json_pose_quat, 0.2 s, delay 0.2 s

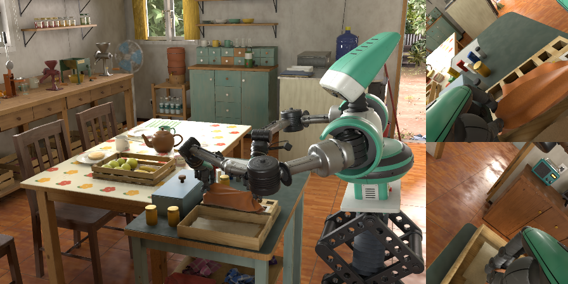R 355 175 935, 1 -1 -100, -5 100 -1, 0, tips 15 39 125, 24 46 124, 6 48 126, -10 43 56, -22 42 51. L 555 181 935, -1 0 -100, -3 100 0, 0, tips 18 -55 120, 24 -68 125, 4 -32 116, -10 -43 56, -22 -41 51. Base. Camera -79 1595 1594, 38 -88 -29, -92 -39 -2
{"right": {"position": [0.355, 0.175, 0.935], "rotation": [0.003, -0.025, 1.000, -0.003], "gripper": 0.000, "thumb": [0.015, 0.039, 0.125], "index": [0.024, 0.046, 0.124], "middle": [0.006, 0.048, 0.126], "ring": [-0.010, 0.043, 0.056], "little": [-0.022, 0.042, 0.051]}, "left": {"position": [0.555, 0.181, 0.935], "rotation": [0.004, 0.013, -1.000, 0.001], "gripper": 0.000, "thumb": [0.018, -0.055, 0.120], "index": [0.024, -0.068, 0.125], "middle": [0.004, -0.032, 0.116], "ring": [-0.010, -0.043, 0.056], "little": [-0.022, -0.041, 0.051]}, "base": [0.000, 0.000, 0.000]}

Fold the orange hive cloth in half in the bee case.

{"right": {"position": [0.353, 0.205, 0.912], "rotation": [0.004, -0.025, 1.000, -0.002], "thumb": [0.020, 0.078, 0.104], "index": [0.017, 0.030, 0.116], "middle": [0.003, 0.030, 0.113], "little": [-0.021, 0.042, 0.050]}, "left": {"position": [0.554, 0.211, 0.911], "rotation": [0.004, 0.014, -1.000, 0.000], "thumb": [0.020, -0.076, 0.107], "index": [0.021, -0.050, 0.119], "middle": [0.004, -0.031, 0.115]}}
